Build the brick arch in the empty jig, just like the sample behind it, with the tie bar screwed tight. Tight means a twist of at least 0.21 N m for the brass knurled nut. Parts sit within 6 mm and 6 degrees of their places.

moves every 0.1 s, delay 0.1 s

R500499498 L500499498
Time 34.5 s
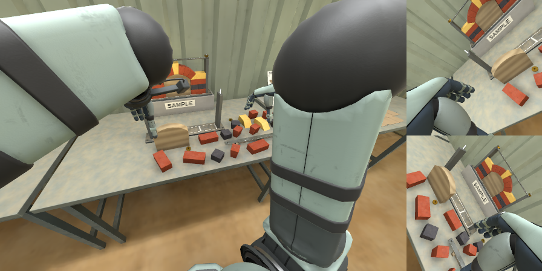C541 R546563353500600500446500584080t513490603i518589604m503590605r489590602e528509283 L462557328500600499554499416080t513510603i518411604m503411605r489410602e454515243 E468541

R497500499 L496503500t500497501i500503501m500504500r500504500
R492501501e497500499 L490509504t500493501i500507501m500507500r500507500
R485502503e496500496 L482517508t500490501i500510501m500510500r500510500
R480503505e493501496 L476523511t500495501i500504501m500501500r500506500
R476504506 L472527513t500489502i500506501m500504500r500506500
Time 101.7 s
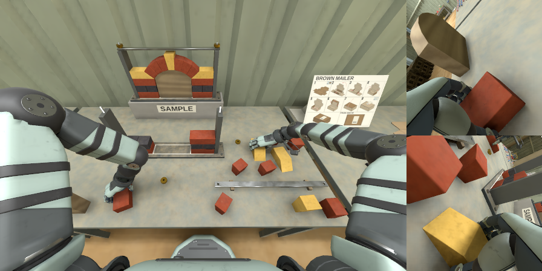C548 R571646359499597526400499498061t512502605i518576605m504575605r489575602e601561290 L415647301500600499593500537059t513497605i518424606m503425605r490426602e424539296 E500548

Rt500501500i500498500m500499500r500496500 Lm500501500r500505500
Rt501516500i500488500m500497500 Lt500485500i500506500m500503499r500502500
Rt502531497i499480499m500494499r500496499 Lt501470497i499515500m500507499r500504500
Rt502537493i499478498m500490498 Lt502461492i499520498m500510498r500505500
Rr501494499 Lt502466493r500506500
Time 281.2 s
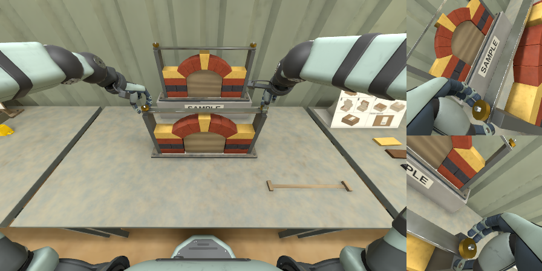C548 R557579359501600500503499600038t512514605i520565606m505565605r491534556e577514268 L442581359499600499486499401038t512486604i520435605m505435605r492466555e422514267 E500548

R501500500500449501500 L501500500500450500500
R501500500500449500500 L501500500500450500500
R501500499500449500500t500502500i500498500m500498500 L500500500500450500500t500499500i500502500m500501500
R500500499500449500500t500505500i500495500m500495500 L499500499500450500500t500496500i500505500m500504500
R500499499500450500500t500505500i500495500m500495500 L499500499500451500500i500505500
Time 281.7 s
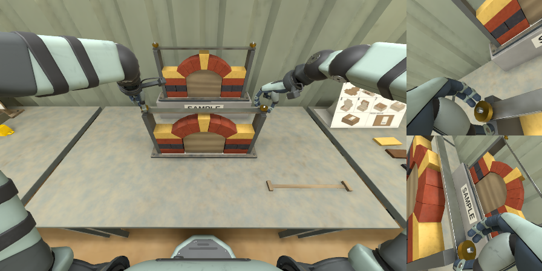C548 R556579359500600501424500565037t513514605i520564606m505564605r491534556e588524275 L442580359499600499566500425037t512486604i520436605m505435605r492466555e448514276 E500548

R500500499500454500500t500505500i500494500m500495500 L500500499500455500500t500496500i500505500m500504500
R499500499500458500500t500505500i500495500m500495500 L500501499499459500500t500496500i500505500m500504500
R498500498500468500500t500504499i500498499m500499499 L500501499500468500500t501501500m500504500
R498500498499485500500t501513497i500494498m500494498r500500498 L502500499500485500500t501500500i500501500m500502500
Rt501513496 Lt501493499i500503499m500502499r500500499
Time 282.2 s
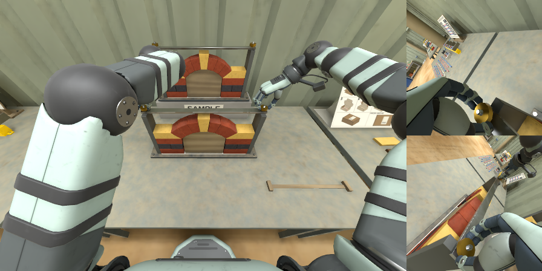C549 R557579359500600501400500496025t513520605i520558605m505558605r491534556e584534287 L442581359499600499599501489027t512482604i520443606m505442605r492466555e468530288 E500548

Rt501515496i499493498m500494498r500500497 Lt502479495i499511497m500508497r500500498
Rt501517495i499492498m500494498 Lt503469489i498516495m500513495r500500497
R498498496500500499500t503518495i499492498r500500498 Lt502474490
R497498496500507499500t503518495i499491498m499493498r500500498 L497500497500507500500t502478493m500510497r500500498
R497498497500523500500r500500498 L496500497500523499500t501487496i499511497m500506498r500500498
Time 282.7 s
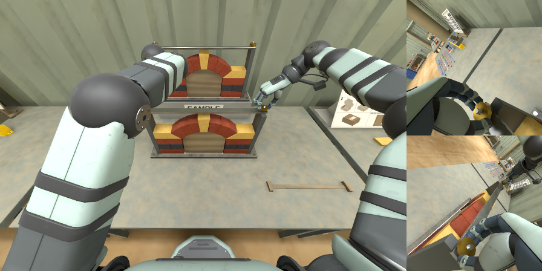C549 R557579358501600500400501499021t511522604i520556605m505555604r491534552e584533286 L442580358499600498599501486021t513478604i520444605m505444604r492466552e467528287 E500548

R497498496501536500500t504515496i499493499m500495499r500500498 L496500497501535499500t501489497i499508498m500504499r500500498
R497498496500545499500t504513497i499494499m500496499r500500498 L497500497501543499500t501491498i499506499m500502500r500500498
R497498497500549499500t505511497i499495499m500497499r500501498e505479471 L499500498500547499500t500492498m500501500r500500498
R497498497500551500500t506509498i499497499m500497499r500501498 L499501498500550499500r500500498
R498498497500551500500t506507498i499498499m500499499r500501498 L499501498500550499500t499493498i499506498r500499498
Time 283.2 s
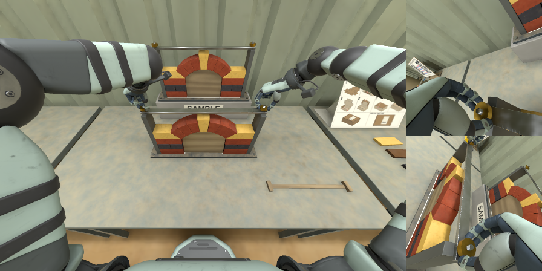C548 R557580359501600500431500573022t510521604i520556605m505556605r491535549e588522271 L442581359499600499558500418023t514478604i520443606m505443605r492466549e441512272 E500548

R498498497500553499500t506506499 L499501498500551499500t499493499i499508498m500503499
R497499497500553499500 L499501498500551499500t499492499m500504499r500499499
R498499498500552500500t504509498i500495499m500495498 L499500497500551500500t500490498i499510498m500505499r500499499
R499498498501551500500t504513497i499493499m500492498 L499501497500551500500
R501499498501552499500t501514497i499493499m500490497r500501500 L499501498499550500500t501492498i499508498
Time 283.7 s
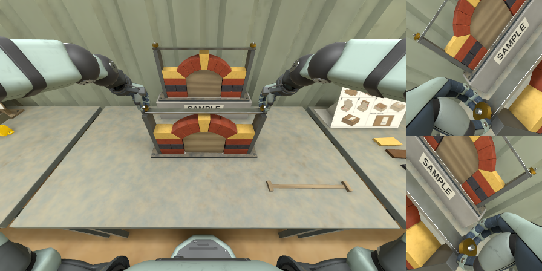C548 R557580359500600499514501599021t514523604i520556605m505558605r491535548e572513269 L443581359499600499475499403022t512477604i520442606m505442605r492465548e418516267 E500548

R501499498500552499500t500512497 L499500497499550500500t501494498i499507498m500504499r500499499
R502499497500552499500t500509497m500492497 L499501497500551500500t501495499i499506498m500503499
R502499497500551499500t499506498i500496498m500493497r500500499 L499501497500550500500t501496499
R501499496501534499500t499504499i500497499m500494498e465522527 L498500496500533500500t501494499i499507498r500500501
R500499495501514500500t498504499m500495498e491514516 L498500496499513500500t501492498i499508498m500504499
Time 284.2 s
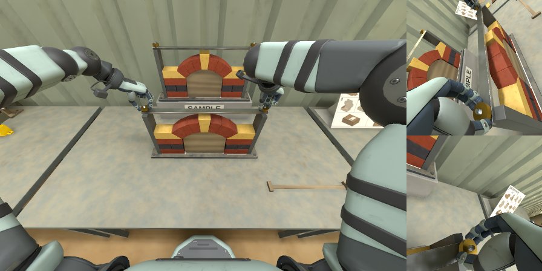C549 R557580359500600499588500548021t514524604i520556605m505558605r491536547e547519281 L443581359499600500408499461023t513478604i520442605m505443605r492464547e413526278 E500548

R501498494500504500500m500494498e501509511 L500500495499503500500i499507499r499500500
R502498495500509499500t500502500i500499500m500497500e492513513 L499500496500508500500t500498500i500503500m500501500r500500499
R501499495500516499500t500500499i500499500m499500500 L498500497500515500500t501500500i500499500m500499500
R501499496500520500500t500500499i499500500m500501500 L498500497499518500500t501501500i500499500
R501499496500521500500t500499500i499500500 L499499497499519501500t501501500i500499500m500499500
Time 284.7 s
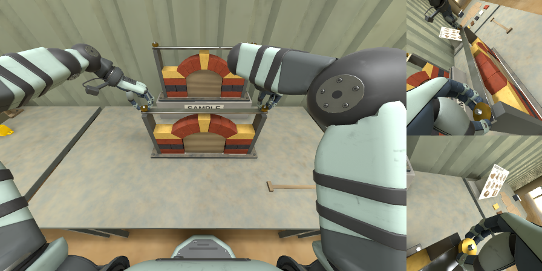C549 R557580358500600500596500528023t514523604i521558606m505560606r491536547e541526288 L443581358500600500402500480025t512479604i520441606m505441605r492464547e414530283 E500548

R501499496500520499500t500499500i499500499m500501499 L500500497500520501500t501502500i500499500
R500498497500513500500t500497500i499502499m500503499 L500499497500514500500t500503500i500498499m500498499
R499497497501506500500t499493500i500505499m500506500r500499502 L500498497500507500500t500506500i500494499m501495499r500501502
R502499495500498500500i500506500m500505500r500498505 L500498497500497500500m501495499r500502505
R503500495500489500500t499495501i500505500r500498506e518478490 L501499497500488500500i500497500r500502506
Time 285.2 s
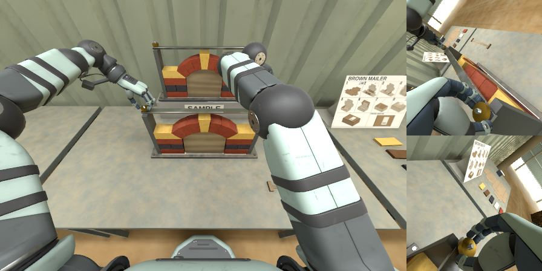C549 R557579359499600500600501504033t514518604i520563605m505564605r491535547e531535293 L443580358500600500400500505033t513483604i520437605m505437605r492464547e415534287 E500548

R503500496500483500500m501500500r500498505e524470484 L502499498500483500500t500502500r500502505
R502499498500481500500i500500501r500500504e523475484 L502499498500482500500m500500501r500500504
R501500499501482500500i500499500r500500503 L501499499500482500500r500500503
R501500500501480500500m500499500 L500500500500480500500
R501501500500468500500i500499500 L501500500500469500500
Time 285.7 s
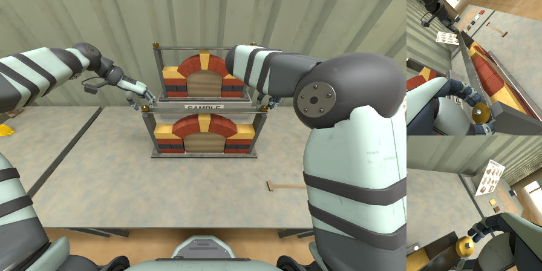C548 R557579359500600500593500536038t513514605i520565605m506565605r491534555e545520284 L442580359500600499404500472038t513485604i520435605m506435605r492466555e413527280 E500548

R501501498500455500500e553480475 L502500498500457501500
R501500497500449501500 L503499496500451501500
R502499497500449501500 L503499497501450501500
R502500499500449501500 L501500500501450501500
R501501501500449500500 L500500501500450500500e527486496
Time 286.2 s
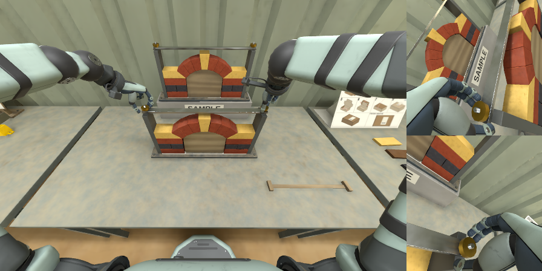C548 R557579359501600500532500595038t513514605i520565606m505565605r491534555e574514271 L442581359499600499458499409038t513485604i520435605m506435605r492466555e419515268 E500548

R501501501500449500500 L500500501500451500500
R500500500500449501500 L500500500500450500500
R501500499500449501500 L501499499500450500500
R502500499500449500500t500502500i500498500m500499500 L501499499500450500500t500499500i500502500m500502500
R501500499500449500500t500505500i500494500m500495500 L500500500500450500500t500496500i500505500m500505500
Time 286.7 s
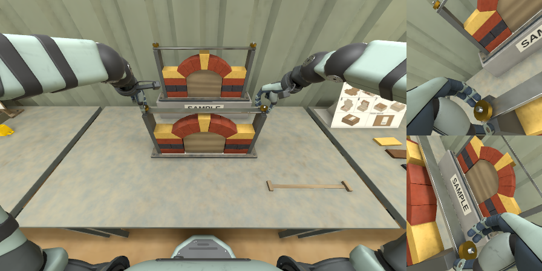C548 R556579359501600500438500579038t513514605i520565606m505565605r491534555e589523272 L442581359500600499550499414038t513485604i520435605m506435605r492466555e442512273 E500548

R499499499500450500500 L499501500500450500500m500505500
R499499499500453500500t500505500i500494500m500495500 L499501499499453500500t500496500i500505500m500505500
R499500499500456500500t500505500i500496500m500495500 L499501498499457500500t500496500i500505500m500505500
R498500498500468500500t500505499m500499500 L501500498500470500500t501497500i500501500m500502499
Rt500513496i499494498m500495498r500500498 L502500499501488500500t502486497i499505499m499506498r500500499
